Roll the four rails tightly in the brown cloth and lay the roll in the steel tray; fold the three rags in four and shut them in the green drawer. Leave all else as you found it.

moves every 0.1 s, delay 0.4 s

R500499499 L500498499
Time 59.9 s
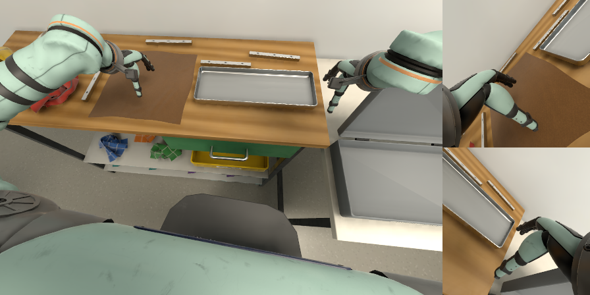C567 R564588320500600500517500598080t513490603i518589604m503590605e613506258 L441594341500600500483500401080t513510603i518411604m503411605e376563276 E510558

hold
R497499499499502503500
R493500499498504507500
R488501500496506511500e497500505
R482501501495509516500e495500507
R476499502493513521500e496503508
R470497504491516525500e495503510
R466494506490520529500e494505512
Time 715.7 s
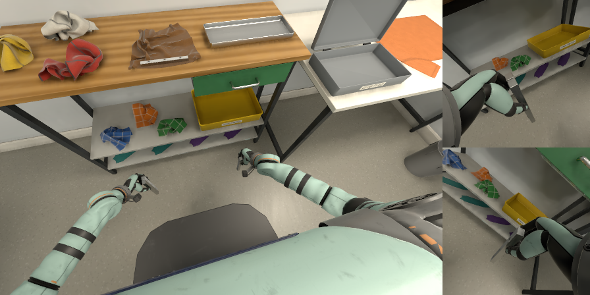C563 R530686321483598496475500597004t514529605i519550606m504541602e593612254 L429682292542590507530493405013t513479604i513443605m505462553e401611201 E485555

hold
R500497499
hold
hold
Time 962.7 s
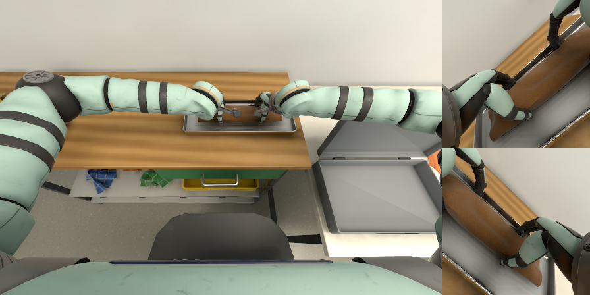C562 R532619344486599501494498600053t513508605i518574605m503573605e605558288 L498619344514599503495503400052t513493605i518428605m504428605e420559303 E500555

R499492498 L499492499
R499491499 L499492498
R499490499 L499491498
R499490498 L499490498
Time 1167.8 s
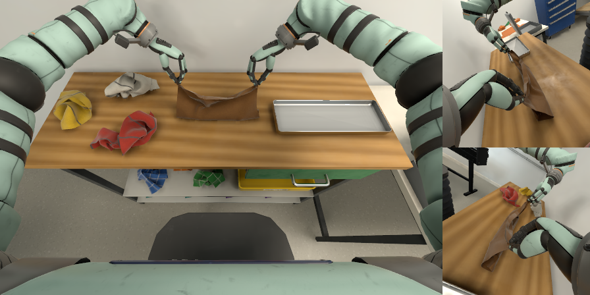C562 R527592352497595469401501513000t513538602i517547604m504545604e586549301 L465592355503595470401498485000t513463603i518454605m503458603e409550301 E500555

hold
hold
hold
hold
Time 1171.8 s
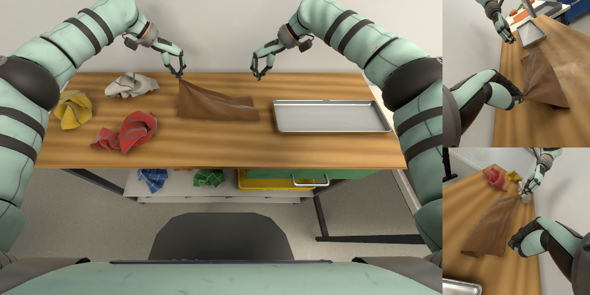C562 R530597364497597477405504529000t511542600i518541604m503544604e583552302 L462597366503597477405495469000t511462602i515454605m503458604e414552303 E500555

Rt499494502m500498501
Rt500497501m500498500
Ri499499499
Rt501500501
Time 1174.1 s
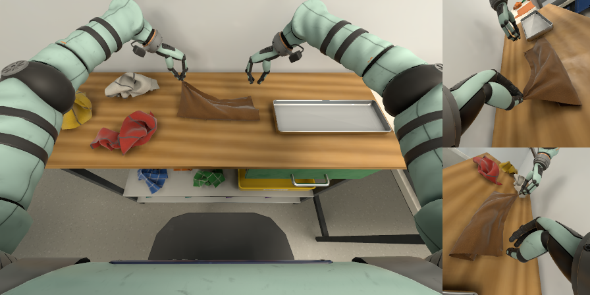C562 R528603366497599484408504538013t512527604i519552606m503552605e584554301 L463605372502598479407494463000t511462602i515454605m504459604e420555304 E500555

R498506500503504500500 L501513501503497501500
R498506499503503500500 L501511501503497500500i502514494
R498505499504503500500 L500509499504498500500
R498504498504504500500 L500508498504498500500
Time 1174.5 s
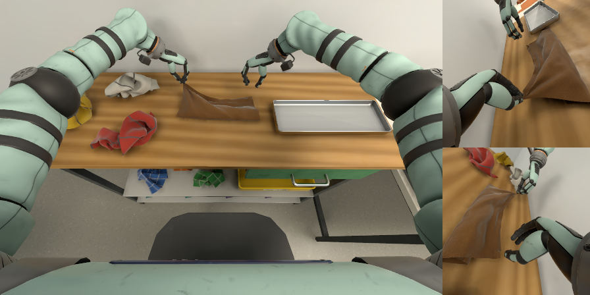C562 R526607367498599490411502545024t513521604i518558605m503558605e585556300 L463610374503599484409496459000t511461602i515454605m504459604e419558304 E500555

R498504497503504500500 L500507497503498500500
R497504498503503500500 L500508497503498500500
R498505499504503500500 L500509498503499500500
R498504498503503500500 L500507498503499500500
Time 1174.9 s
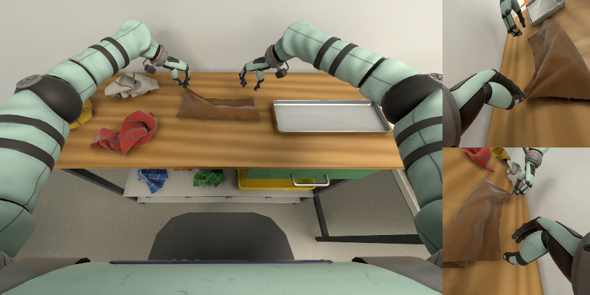C562 R525611368497600495413500549032t512517604i517562605m503562605e586558299 L463616375502599488411497455000t513460602i518454605m504459603e418561302 E500555

hold
hold
L500498498
hold
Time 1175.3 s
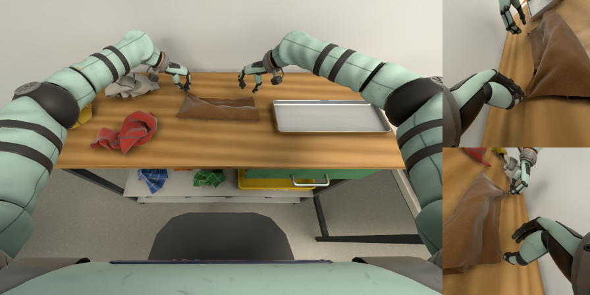C562 R524613368498600500416498554032t512517604i517562605m503562605e588559298 L463621375502600493412499453000t513460602i519454605m504460603e416563301 E500555

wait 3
R492500497500495500500
R484501495500491500500
R481502494500489500500e484504506
R480502494501489500500 Le503497502
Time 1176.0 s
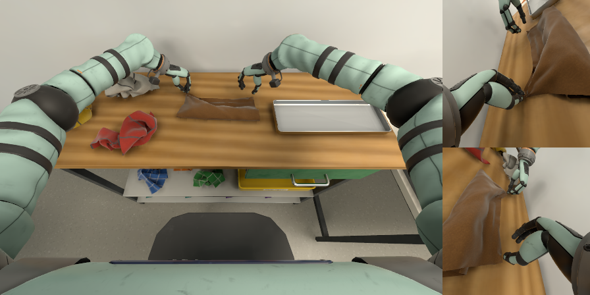C562 R523614368497600501417497555032t512517604i517562605m503562605e589559298 L463622375502600495412500452000t513460602i519454605m504460603e415564301 E500555

R480502493501489500500
R481501493500489500500
R481502493500489500500
R481502494500490500500
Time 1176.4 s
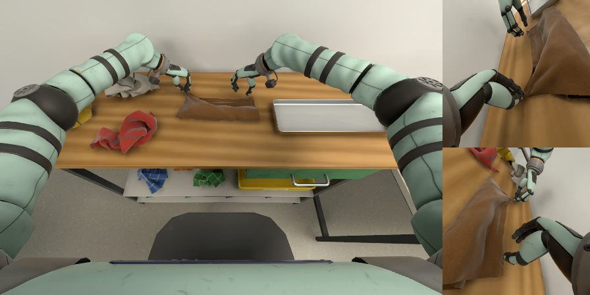C562 R517615366497600501410497543032t512517604i517562605m503562605e585560300 L463621374502600494412500452000t513460602i519454605m504460603e415564301 E500555

R481502494500490500500
R483502494500490500500
R490504496500494500500
R497505498
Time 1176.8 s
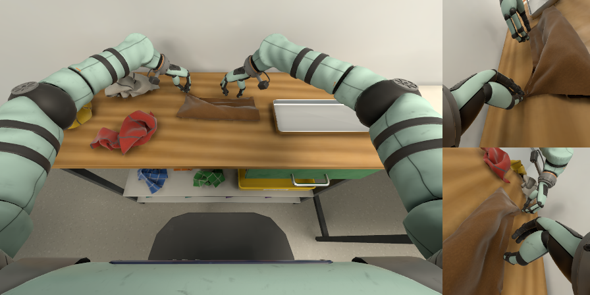C562 R508616364497600501404497528032t512517604i517562605m503562605e577562302 L463621374502600495412500452000t513460602i519454605m504460603e415563301 E500555

R500506499501500500500
R501507499
R501507498
R501505498
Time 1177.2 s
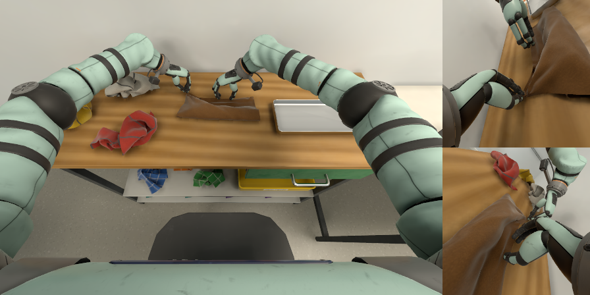C562 R502619362497600500401497516032t512517604i517562605m503562605e570565303 L463621374503600495412500452000t513460602i519454605m504460603e415563301 E500555

R500502499
Rt501500500
hold
Rt501503500i500498500m500497500
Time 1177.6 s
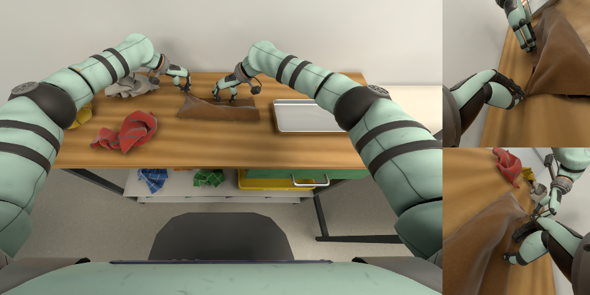C562 R502622362497600501401497517032t512517604i517562605m503562605e569567302 L463621374502600495412500452000t513460602i519454605m504460603e415563301 E500555

R501501498m500499500
Rt501510498i500495499m500497499
Rt501516497i500491498m500496499
Rt502516497i500491498m500495499
Rt501511497i500493498m500495499
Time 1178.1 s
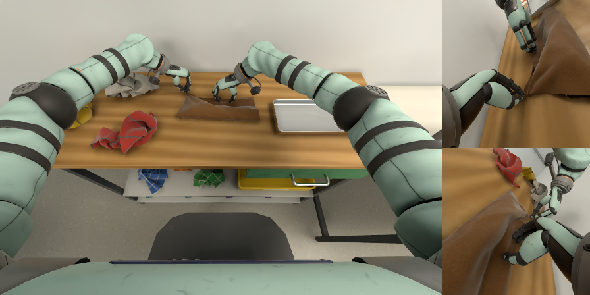C562 R502622363497600501401497517031t513517604i517561605m503561605e568567303 L463622375502600495412500452000t513460602i519454605m504460603e415563301 E500555

R500499499t501507498i500495499m500496499
Rt500505499i500496500m500496500
Ri500497500
Rt500503500i500497500m500497500
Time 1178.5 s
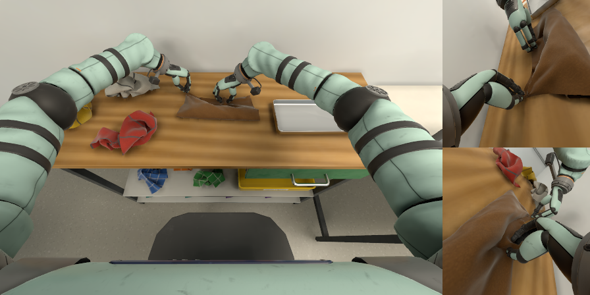C562 R502623363497600501401497517012t513530602i517553603m503557604e569567302 L463621375502600495412500452000t513460602i519454605m504460603e415563301 E500555

Rt500504499i500496499m500497500
Rt500505499i500495499m500497500
Ri500494499m500497500
Rt500506498
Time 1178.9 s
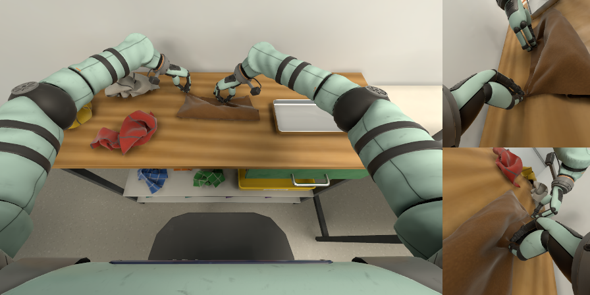C562 R502623363497600501401497517001t514536601i517548603m503552603e569567302 L463621374502600495412500452000t513460602i519454605m504460603e415563301 E500555

Rt500507498i500493498m500497500
R501498498
Rt501508497i499493497m500497499
R500497499i499492497
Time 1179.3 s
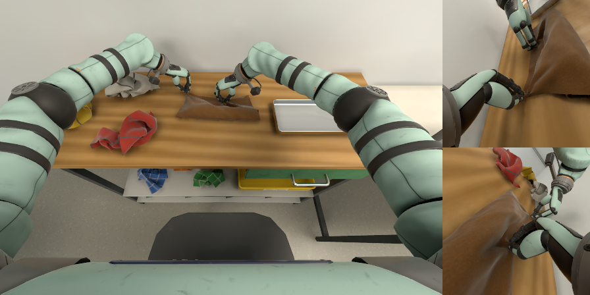C562 R502623363497600501401497517000t514537602i518547604m503548604e569567302 L463621374502600495412500452000t513460602i519454605m504460603e415563301 E500555

R500496499
Rt501508497
hold
hold
R501497500m501498500
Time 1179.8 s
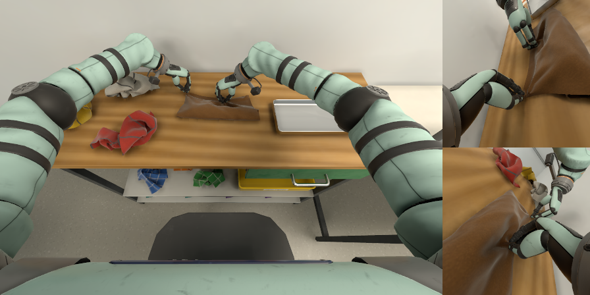C562 R502622362497600501401497517000t513537602i518548604m503546603e569567302 L463621374502600495412500452000t513460602i519454605m504460603e415563301 E500555

R501497502
R501497502
R500496502i499491497m500498499
R501496502t501509496
R501497502
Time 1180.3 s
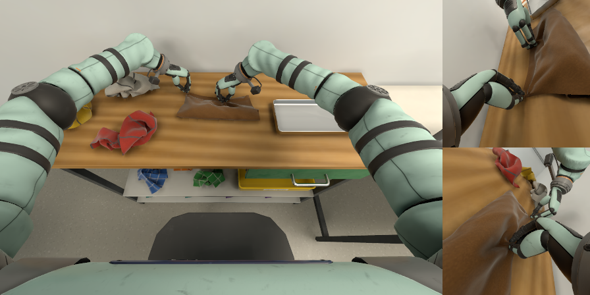C562 R502622363497600501401497517000t513537602i518548604m503546603e569567302 L463621374502600495412500452000t513460602i519454605m504460603e415563301 E500555

R501497502m500498499
R501497502
R501497502
R501497502
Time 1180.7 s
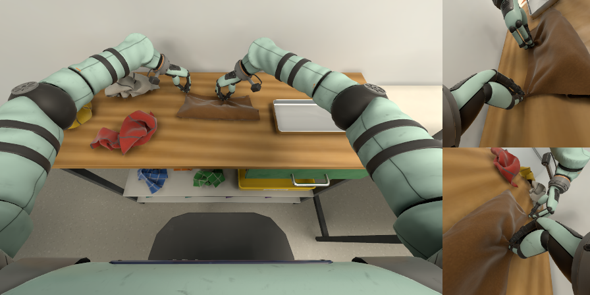C562 R502621364497600501401497516000t513537602i517547605m504545604e567566303 L463621374503600495412500452000t513460602i519454605m504460603e415563301 E500555

hold
R500497499
hold
hold
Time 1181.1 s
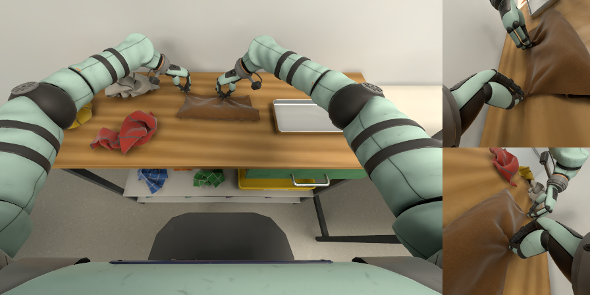C562 R503621366497600501401497517000t513537602i517547605m504545604e565566303 L463621374502600495412500452000t513460602i519454605m504460603e415563301 E500555

R501498500
R501498501
hold
R501498500
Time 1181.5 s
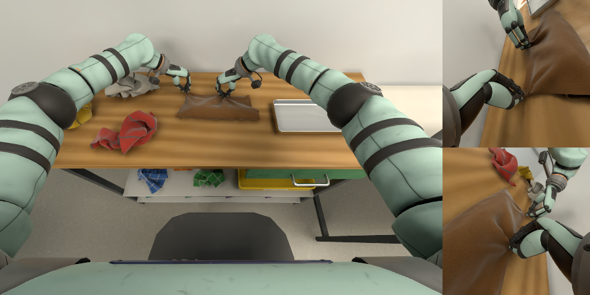C562 R503620367497600501401497517000t513537602i517547605m504545604e565566303 L463621374503600495412500452000t513460602i519454605m504460603e415563301 E500555

R501498501
R500497501
R500497501
R501498501
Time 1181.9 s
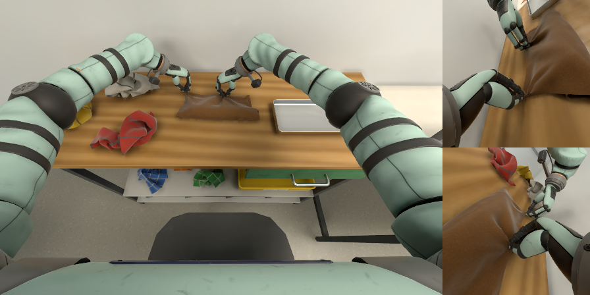C562 R503620367497600501401497517000t513537602i517547605m504545604e563565303 L463621374503600495412500452000t513460602i519454605m504460603e415563301 E500555

hold
hold
hold
hold
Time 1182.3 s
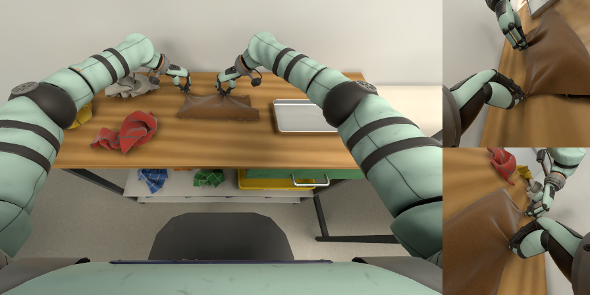C562 R503620369497600501401497517000t513537602i517547605m504545604e561565304 L463621374502600495412500452000t513460602i519454605m504460603e415563301 E500555

R501498499
R501498501
R500498501
R500498500
R501498501
R501498501
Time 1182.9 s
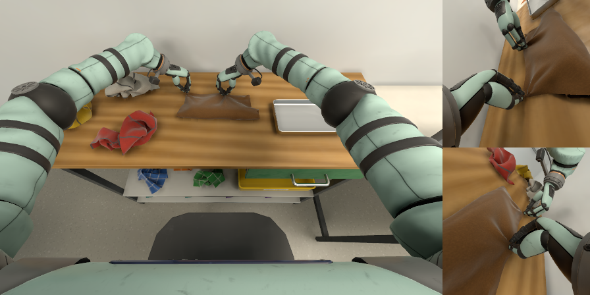C562 R503620369497600501401497517000t513537602i517547605m504545604e561565304 L463621374502600495412500452000t513460602i519454605m504460603e415563301 E500555

hold
hold
hold
hold
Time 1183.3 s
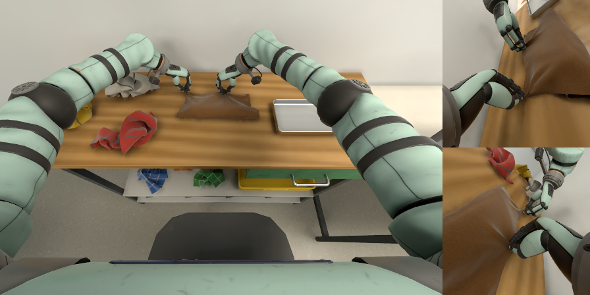C562 R503620371497600501401497516000t513537602i517547605m504545604e558564304 L463621374503600495412500452000t513460602i519454605m504460603e415563301 E500555

hold
hold
R502498498
hold
R501498498
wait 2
R501500496 L500499498
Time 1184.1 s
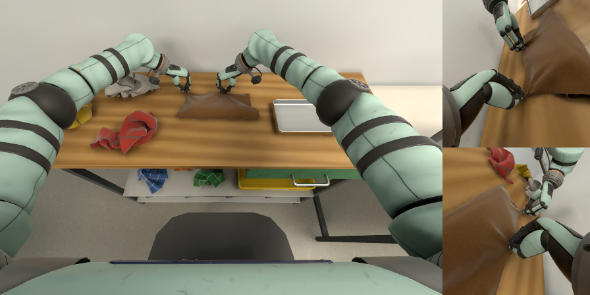C562 R503620371497600501401497517000t513537602i517547605m504545604e559564304 L463621374503600495412500452000t513460602i519454605m504460603e415563301 E500555

R501503494 L500500497
R501504493 L501500496
R501504493 L501500496
R500502494t501506498i500494498m500499500 Lt502491496i498510496m500500499
Rt500497501i500500499m500504501 L500499497t501502500i498502498m500494501
Rt500490502i501505500m500508501 Lt500512502i499495500m500490502
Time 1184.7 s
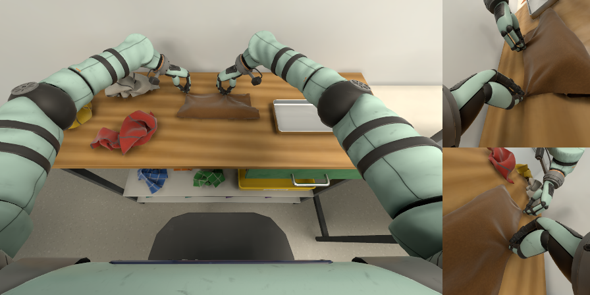C562 R503621370497600501401497517000t513537602i517547605m504545604e560565304 L463622374503600495412500452000t513460602i519454605m504460603e415563301 E500555

Rt500488502i501506501m500508501 Lt500514503i499493500m500489502
Rt500490502i500506501 Lt500515503i499493501
R501498498t500495501 Lt500507501
Ri500501500 Lt500502500i500499500
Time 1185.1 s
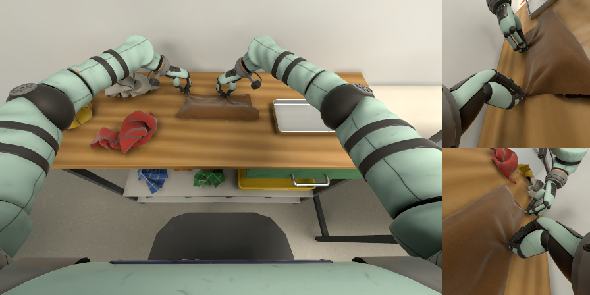C562 R503622368497600501401497517000t513537602i517547605m504546604e562566303 L463622373502600495412500452000t513460602i519454605m504458603e414563300 E500555

Rt500498500i500501500m500501500 Lt500501500i500499500m500498500
R501498498t500492500i500506500m500506500 Lt500503500i500497500m500496500
R501497498t499496500i500501500m500501500 Lt500501500i500498500m500498500
R501493498t499491499i500505500m500505500 L500494499t500504500i500496500m500496500
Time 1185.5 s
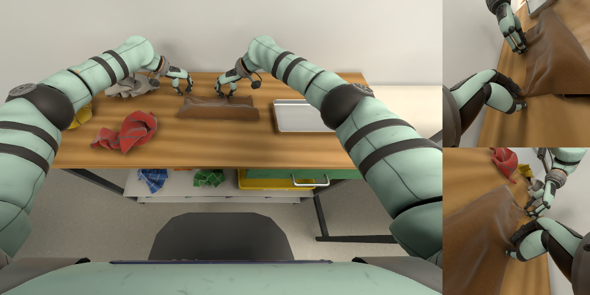C562 R503622368497600501401497517015t513526605i518554605m504554605e562566303 L463622373503600495412500452015t512475605i517447605m504448605e414563300 E500555

R501488498t500499500i500501500m500501500 L500489499t500501500i500499500m500499500
R501486498t500497500i500505500m500505500 L500486498t500504500i500496500m500496500
R501486498t501500500i500502500m500502500 L500486498t500501500i500499500m500499500
R500486498t500498500i500504500m500504500 L500486498t500504500i500496500m500496500
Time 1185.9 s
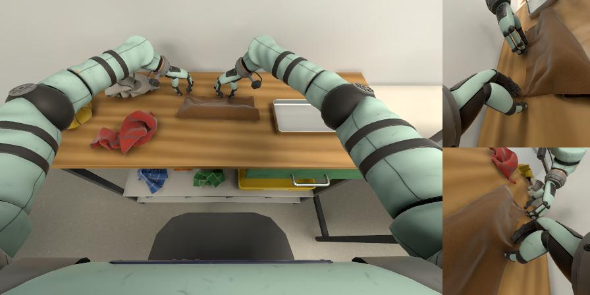C562 R503622368497600501401497517023t513521605i518557605m504557605e562566303 L463622373502600494412500452019t513476604i518445605m504445605e414563300 E500555

R501486498i500502500 L500486498
R501490498 L500490499i500498500m500498500
Rt500499500
hold
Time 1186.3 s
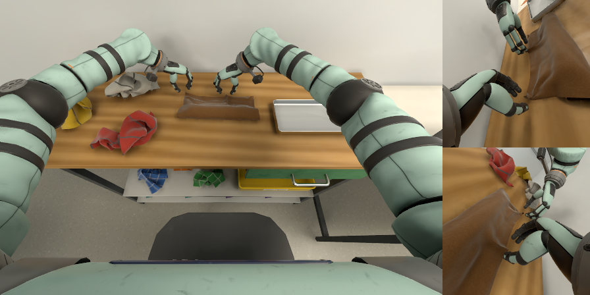C562 R503616368497600501401497517030t513518604i518561605m504561605e564564304 L463616373502600495412500452025t512479604i518441605m503441605e412560300 E500555

hold
R503496495499508500500t500498500i500502500m500501500e512495500 L503496493500494500500t500502500i500498500m500498500
R506494491499516500500t500497500i500503500m500502500 L506494488500488500500t500503500
R507494488499519501500m500502500 L507493486501487499500t500504500i500497500m500497500
R507494488498519502500t500498500i500502500m500502500 L508493487501487499500t500502500
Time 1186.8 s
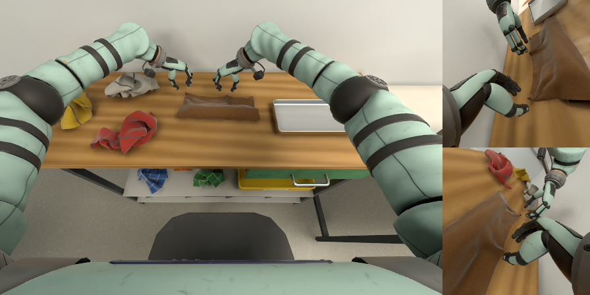C562 R503614368497600501401497517033t512516604i518562605m504563605e565563304 L463614374503600495412500452030t512482604i518439605m503439605e411559300 E500555

R506495489498518502500t500498500i500502500m500502500 L507493487500486499500t500503500i500497500m500496500
R506495490498519501500t500497500i500502500m500502500 L507494487500486499500m500498500
R506495490498519501500i500503500m500503500 L507495487500487499500t501504500i500496500m500496500e495484498
R506494490498519501500 L507494487500487499500t501502500i500498500m500498500
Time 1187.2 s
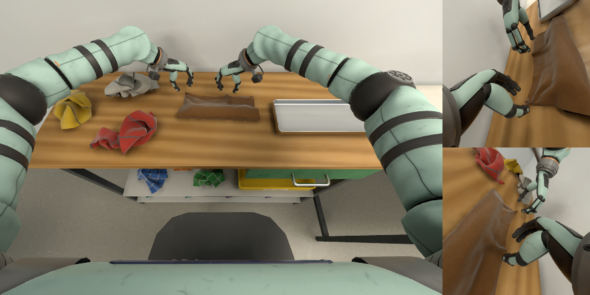C562 R505612365497600500408497539038t512514604i518565605m503565605e577558303 L465612369504600496421501438035t512485604i518437605m503437605e404554298 E500555

R506494489498519501500t501497500i500503500m500503500 L507493487500486499500t500504500i500496500m500496500
R506495489498519501500 L507494487500486499500t500502500i500498500m500498500
R505497489498518502500t500497500i500502500m500503500 L508496488500488499500t500504500i500496500m500497500
R503499489499517502500i500502500 L509499488500488498500t500502500i500498500
